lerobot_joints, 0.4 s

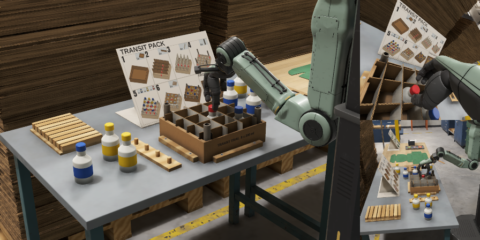R joints -14 -6 127 -25 -84 32, 527 35 141, 12 -5 -99, 91 -39 13, 43, tips 19 24 148, 31 86 150, 8 86 150, -13 49 74. Torso joints 702. Base. Camera -815 994 780, 78 -48 -39, -53 -85 -2
{"j1.pos": -14.4, "j2.pos": -5.6, "j3.pos": 126.8, "j4.pos": -25.4, "j5.pos": -83.8, "j6.pos": 31.8, "grip.pos": 37, "thumb_x.pos": 19.4, "thumb_y.pos": 24.4, "thumb_z.pos": 148.4, "index_x.pos": 30.9, "index_y.pos": 85.8, "index_z.pos": 150.0, "middle_x.pos": 7.8, "middle_y.pos": 86.3, "middle_z.pos": 149.5, "ring_x.pos": -13.3, "ring_y.pos": 48.9, "ring_z.pos": 73.9, "t1.pos": 702.5, "forward.pos": 0.0, "left.pos": 0.0, "turn_left.pos": 0.0}

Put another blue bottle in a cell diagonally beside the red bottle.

{"j1.pos": -4.6, "j2.pos": -1.7, "j3.pos": 129.4, "j4.pos": -20.1, "j5.pos": -87.2, "j6.pos": 22.7, "grip.pos": 37, "thumb_x.pos": 19.4, "thumb_y.pos": 24.7, "thumb_z.pos": 148.5, "index_x.pos": 30.9, "index_y.pos": 86.8, "index_z.pos": 150.0, "middle_x.pos": 7.8, "middle_y.pos": 86.5, "middle_z.pos": 150.1, "ring_x.pos": -13.3, "ring_y.pos": 48.9, "ring_z.pos": 78.9, "t1.pos": 702.4, "forward.pos": 0.0, "left.pos": 0.0, "turn_left.pos": 0.0}
